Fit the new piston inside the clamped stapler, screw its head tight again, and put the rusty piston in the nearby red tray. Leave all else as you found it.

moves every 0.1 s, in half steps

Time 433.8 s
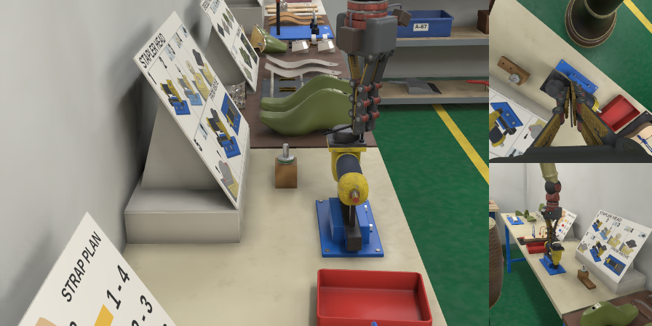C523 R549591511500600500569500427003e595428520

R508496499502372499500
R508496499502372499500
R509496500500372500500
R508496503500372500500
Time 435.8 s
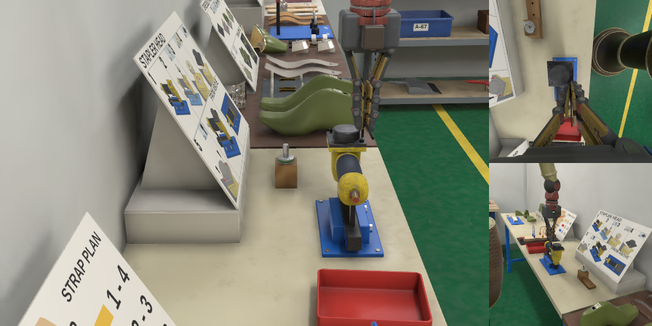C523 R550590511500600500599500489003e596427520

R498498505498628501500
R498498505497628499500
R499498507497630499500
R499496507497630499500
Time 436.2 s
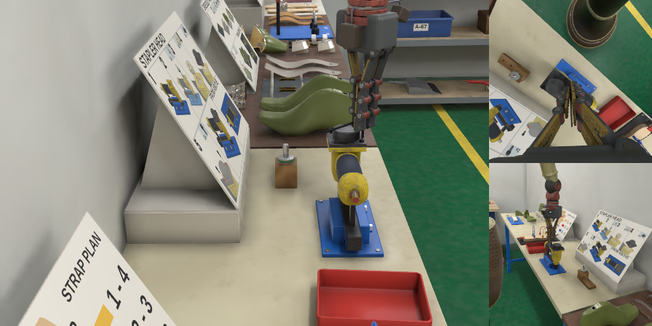C523 R549590511500600500555500416003e596428521

R501496506498628501500
R502496505498628501500
R505496506497628499500
R505496506497630499500
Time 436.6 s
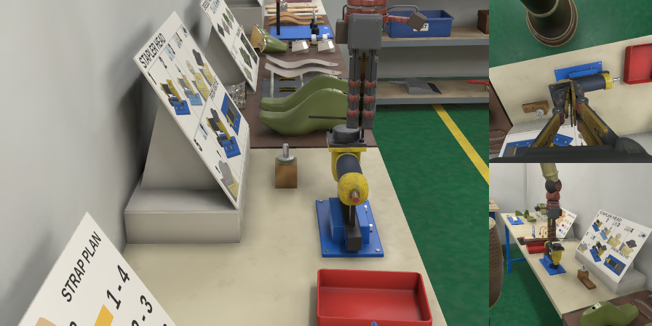C523 R549590512500600500470500405003e596427521

R503496507497630499500
R505498506500628500500
R507498506498628501500
R510498502498628501500
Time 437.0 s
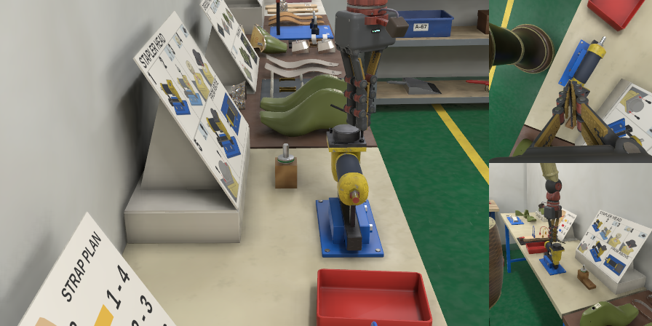C523 R549590513500600500407500463003e596427521

R510496502498630501500
R507496501497630499500
R506496499497620499500
R504496500498580501500
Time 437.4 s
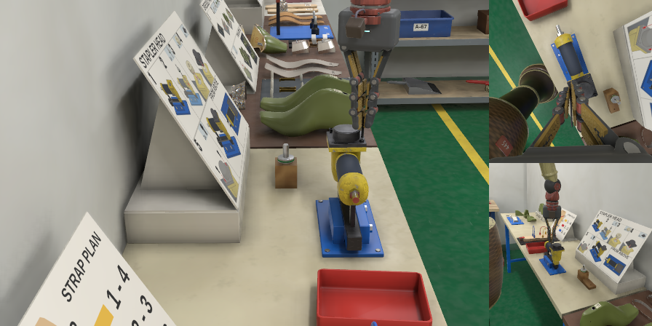C523 R550590513500600500412500548003e596427522

hold
R503496501500506500500
hold
hold
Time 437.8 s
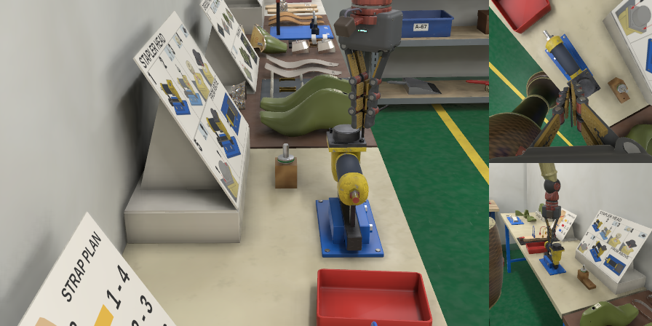C523 R551590513500600500420500560003e597427521

R501504502
R499510503
R502508504
hold
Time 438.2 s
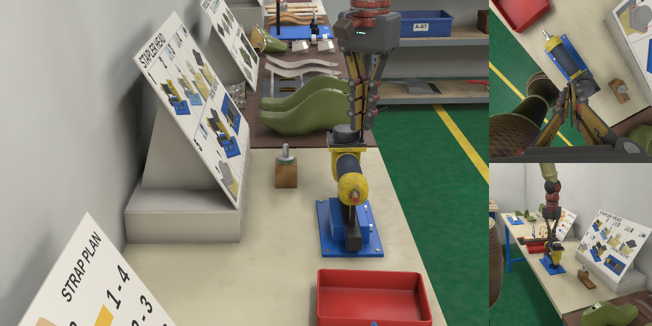C523 R550591513500600500420501560003e596428521

hold
R502502505
R504500505
hold
R505500502
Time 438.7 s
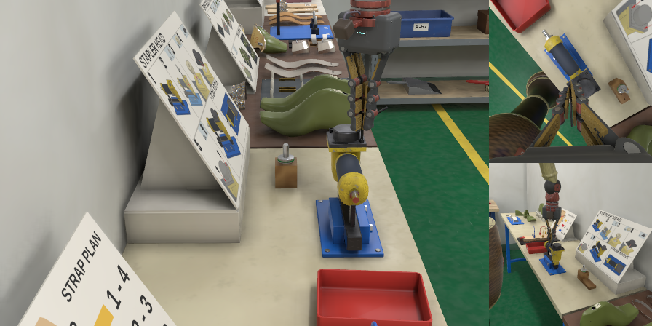C523 R550591513500600500420500560003e596428522

hold
R503502503
hold
hold
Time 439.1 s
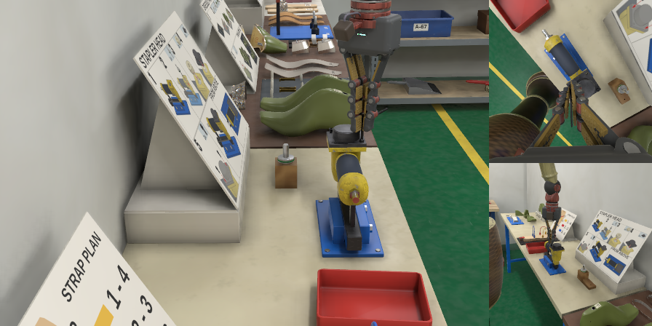C523 R551591513500600500420500560003e596428522

hold
R501498502500452500500
R499496503503402501500
R497496503503374501500
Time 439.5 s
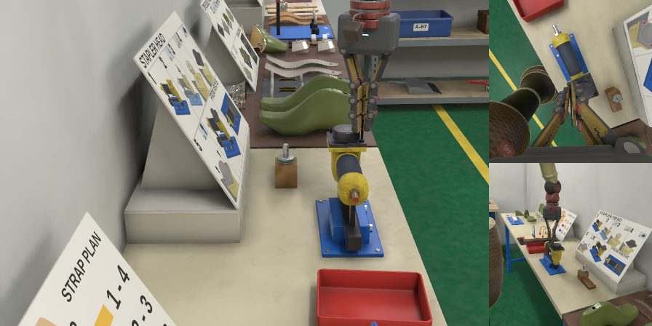C523 R550591513500600500406500533003e595428522

R496496502503372501500
R498496501502372499500
R497496499502372499500
R499496498500372500500
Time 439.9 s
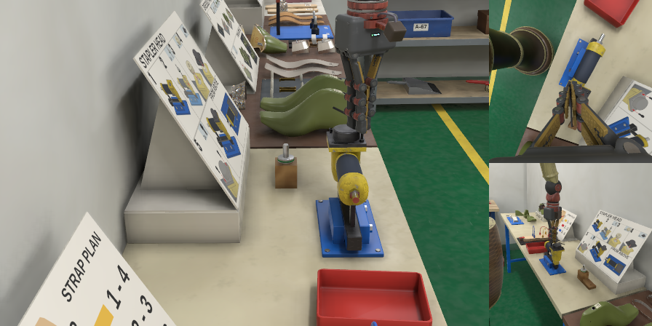C523 R549591513500600500415501448003e595428521

R499496498500372500500
R501496497501372502500
R503496497503370501500
R503496497502370499500
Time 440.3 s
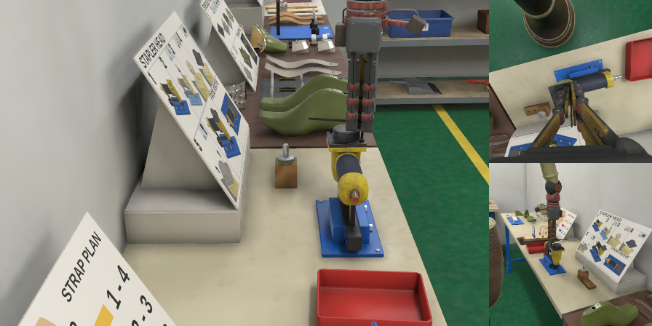C523 R549591512499600500486500401003e595428521

R503496497502372499500
R505496498502372499500
R505496498503372501500
R508496499502370499500
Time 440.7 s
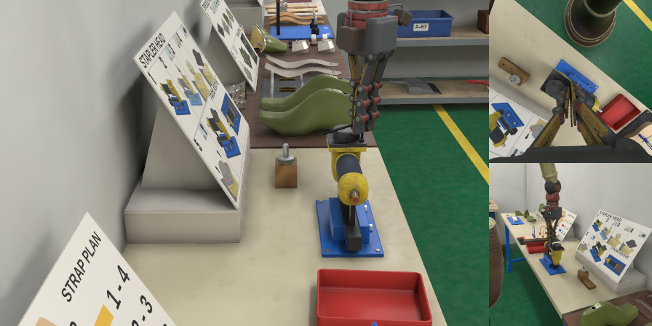C523 R549591511499600500568501427003e595428520

R508496499502370499500
R509496500502372499500
R507496501502372499500
R508496503502372499500
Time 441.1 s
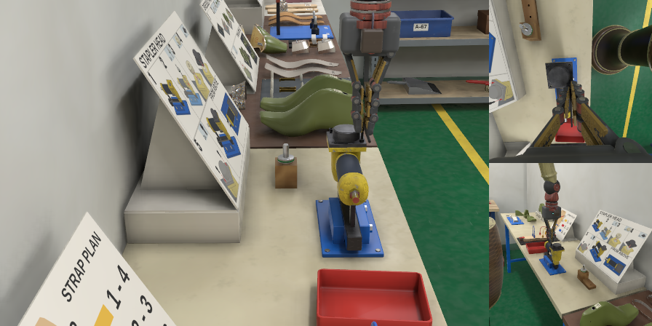C523 R550591511500600500600500506003e596428520

R508496503502372499500
R507496506503372501500
R507496506503370501500
R505496506501370502500
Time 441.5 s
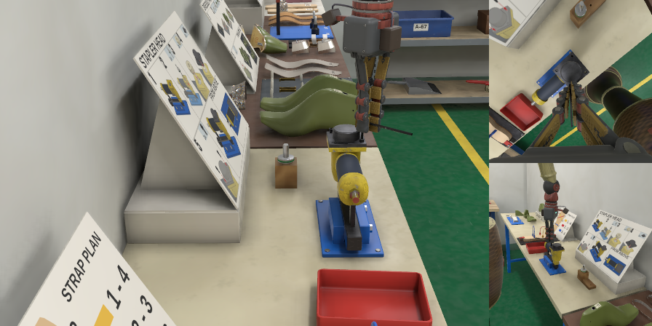C523 R551591511500600500558500581003e596428520

R505494506502380499500
R502490505502420499500
R503486503500474500500
R503488501498542501500
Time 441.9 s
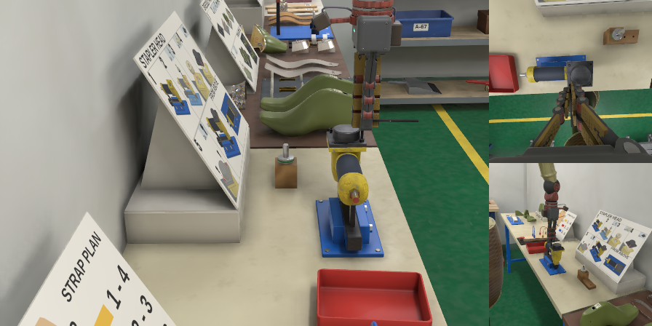C523 R551590512500600500506500600003e597427521

R502492499498594501500
R498496496498622501500
R496498495497628499500
R497498497497628499500
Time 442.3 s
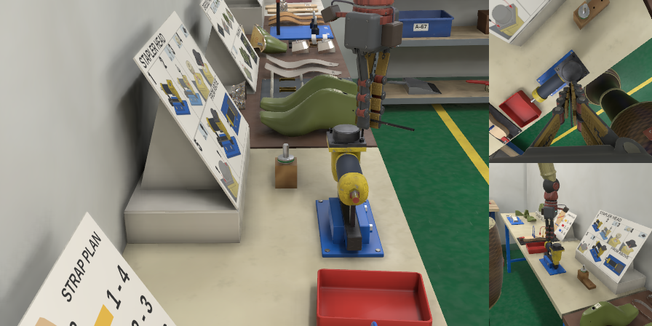C523 R551590511500600500571500570003e597427520

R497496499497628499500
R498496501498630501500
R499496503498630501500
R497496503497628499500
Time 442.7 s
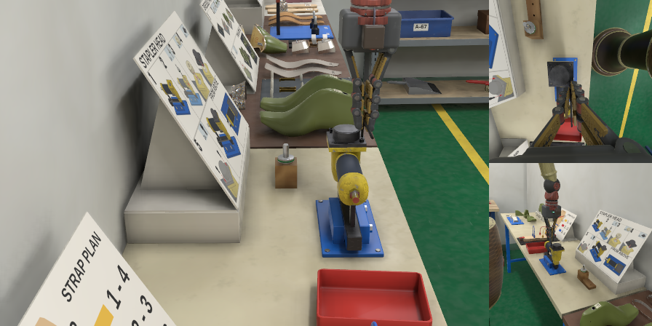C523 R550590511499600500599501489003e597427520

R497496503497628499500
R496498506497630499500
R498498505497630499500
R499496507497628499500
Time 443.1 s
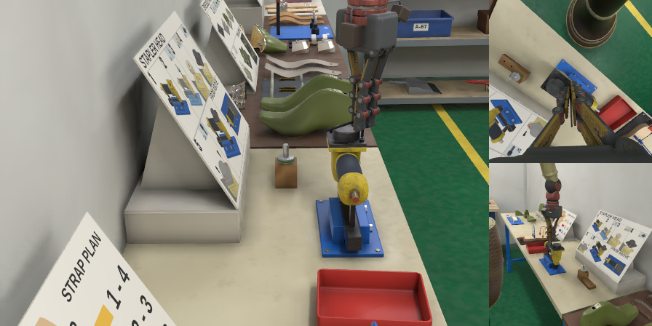C523 R549590511500600500554500416003e596428521

R501496506498628501500
R503496507500628500500
R505498506498630501500
R503496507497630499500
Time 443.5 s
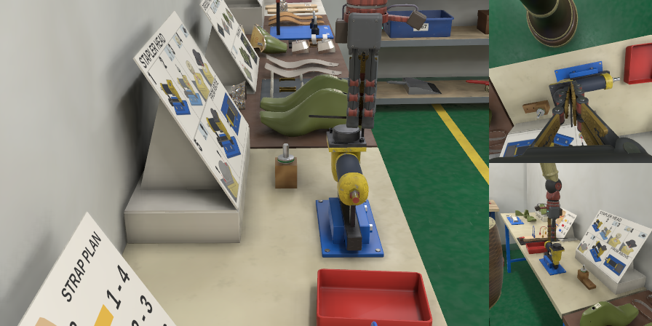C523 R549590512500600500469500405003e596427521

R505498506497628499500
R505496506497628499500
R507498506498628501500
R508496503498630501500
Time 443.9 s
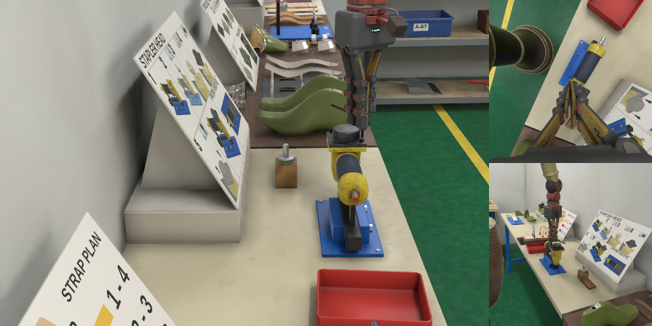C523 R549590513500600500407500464003e596427522

R509496500498628501500
R509496500498628501500
R507498501497620499500
R504496500499580498500
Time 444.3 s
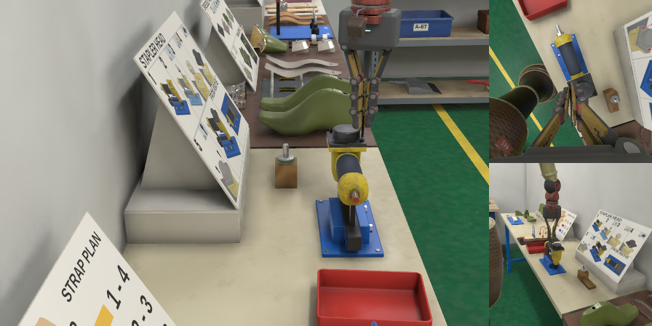C523 R551590513500600500412500548003e597427522

R503496501500534500500
hold
hold
R503496501500500500500
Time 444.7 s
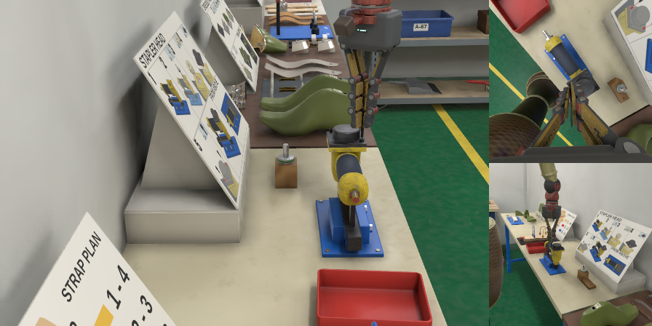C523 R551590513500600500420500560003e597427522

hold
hold
R501504502
R501510502
hold
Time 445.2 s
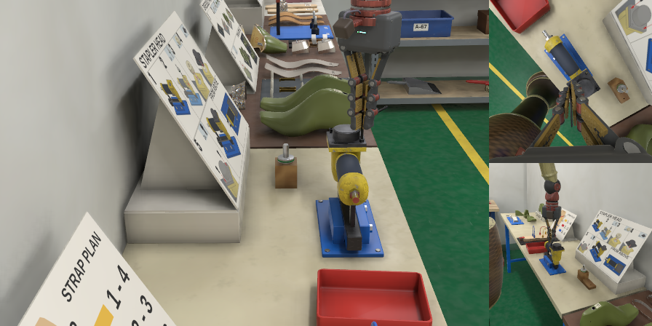C523 R550591513500600500420500560003e596428521

hold
R503502503
hold
R503500501
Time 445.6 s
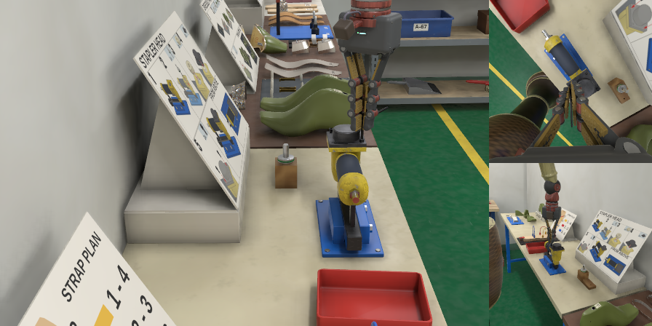C523 R551591513500600500420500560003e596428521

R502498499
hold
R503498501
hold
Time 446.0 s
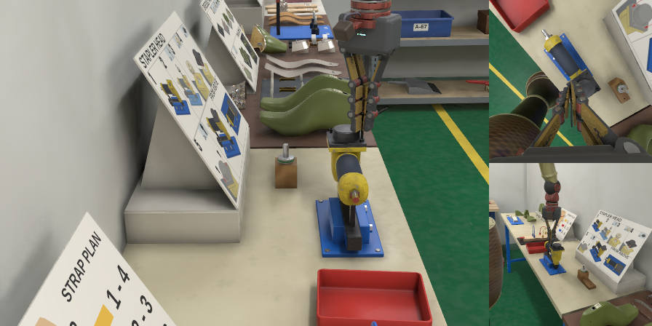C523 R551591513500600500420500560003e596428521

hold
R502498504500456500500
R500498504500410500500
R497496503500382500500
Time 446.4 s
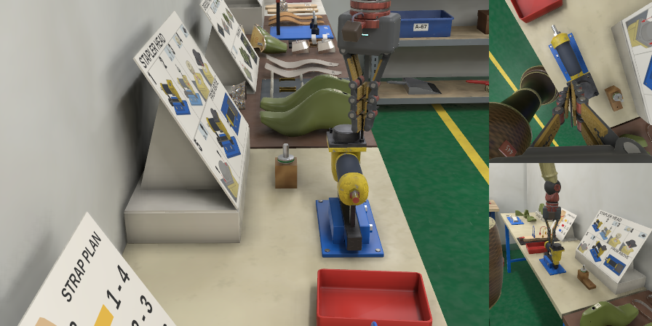C523 R550591513500600500406500535003e596428521

R497496503503380501500
R498496501503380501500
R498496501501382502500
R498496501500382500500
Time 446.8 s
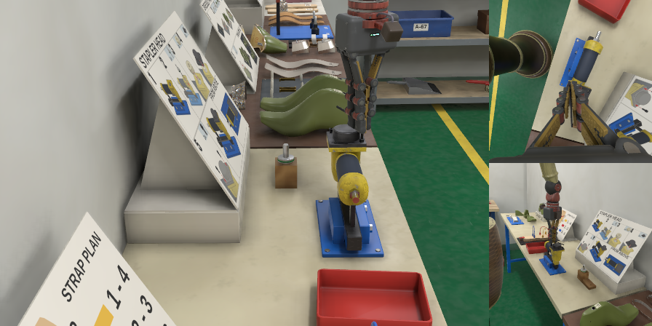C523 R549591513500600500410500456003e595428521

R499496498500380500500
R499496498503380501500
R501496497503380501500
R501496497502380499500
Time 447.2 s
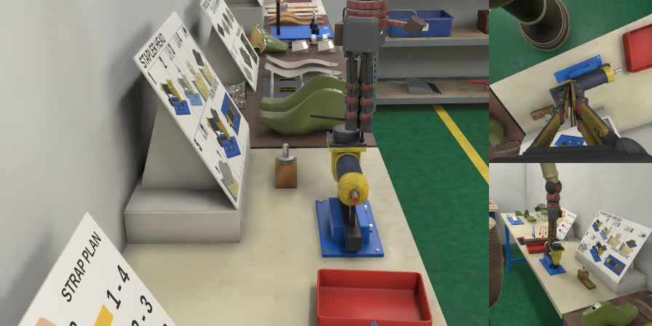C523 R549591512500600500471500404003e595428521

R503496497502380499500
R503496497502380499500
R505496498501380502500
R505496498500380500500
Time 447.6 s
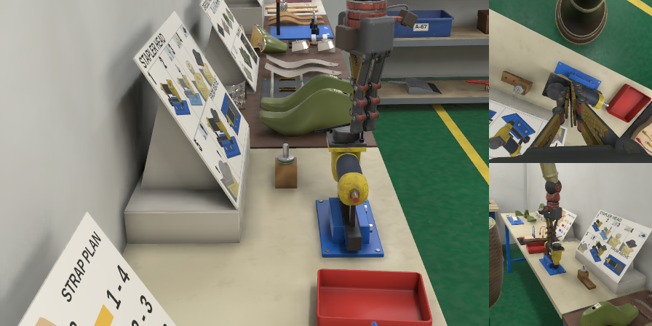C523 R549591511500600500551500414003e595428520

R506496499502382499500
R506496499503380501500
R509496500503380501500
R509496500501380502500
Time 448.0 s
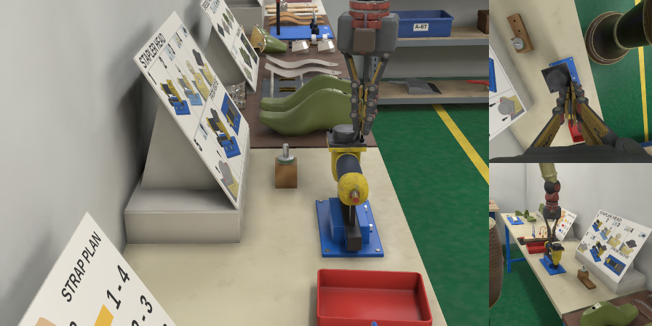C523 R550591511500600500598501479003e596428520

R508496503502382499500
R508496503502382499500
R506496504502380499500
R507496506503380501500
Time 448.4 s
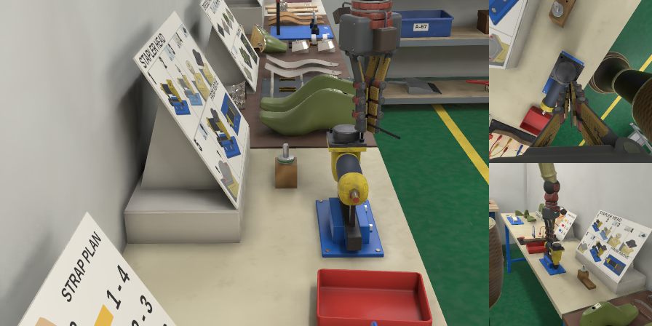C523 R551591511500600500582500557003e596428520

R507496506503380501500
R505496506503380501500
R503496507502388499500
R502490505500426500500
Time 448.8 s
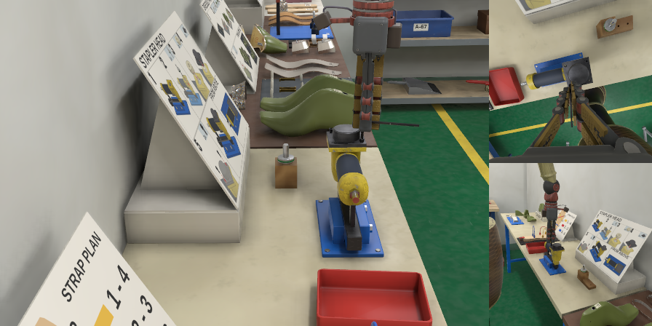C523 R551591512500600500515500599003e596428521

R503486503500476500500
R503486501500542500500
R501492497500594500500
R500498496498624501500
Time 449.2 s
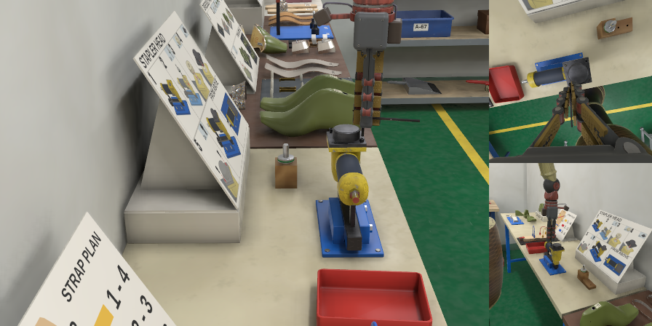C523 R551589512500600500532500595003e597427521

R498498496498628501500
R497498499497628499500
R497496499497628499500
R498496501497628499500
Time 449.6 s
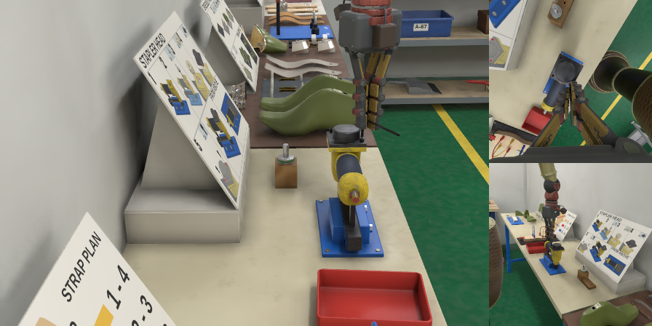C523 R550590511500600500593500536003e597427520

R496496502498628501500
R497496503498630501500
R497498503498630501500
R498496505497628499500
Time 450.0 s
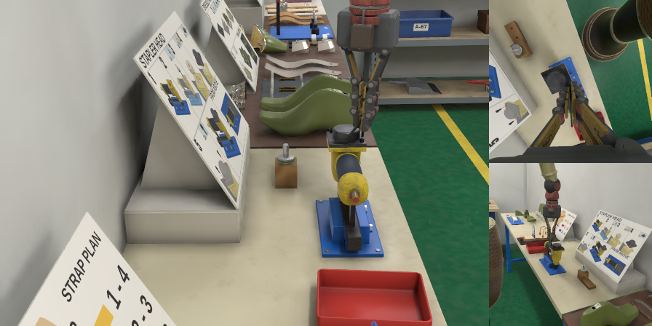C523 R549590511500600500587500450003e597427520

R498496505497628499500
R499496507497630499500
R501498506498630501500
R501498508498628501500
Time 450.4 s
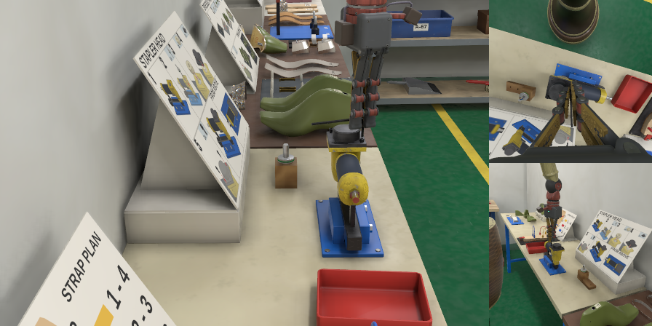C523 R549590512500600500516500401003e596428521

R503496507498628501500
R505496506497628499500
R505496506497630499500
R507498506497630499500
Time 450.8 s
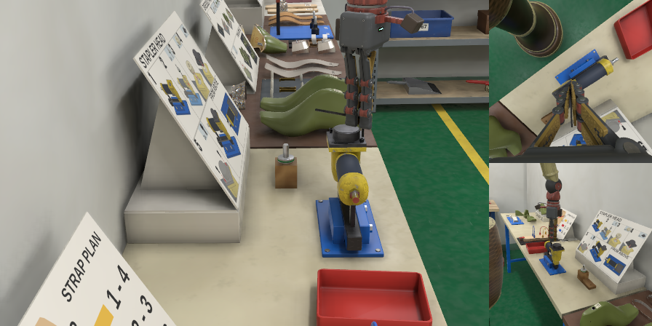C523 R549590513500600500434500425003e596427522

R506496504498628501500
R508496503498628501500
R508496503498628501500
R507498501497630499500
